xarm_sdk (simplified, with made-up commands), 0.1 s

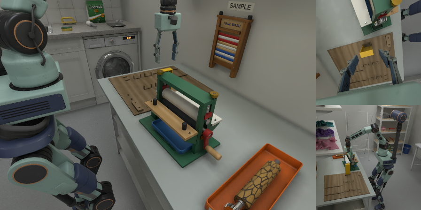R 539 31 254, 0 0 -100, -100 0 0, 76. Base. Camera 121 -639 519, 41 72 -56, 88 -48 1
arm.set_servo_cartesian([538.8, 30.9, 253.9, 179.8, -0.2, -90.1])
arm.set_gripper_position(469)
base.move(0.0, 0.0, 0.0)

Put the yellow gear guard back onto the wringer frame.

arm.set_servo_cartesian([550.4, 45.2, 229.9, 180.3, 0.1, -90.2])
base.move(0.1, 0.0, 0.0)
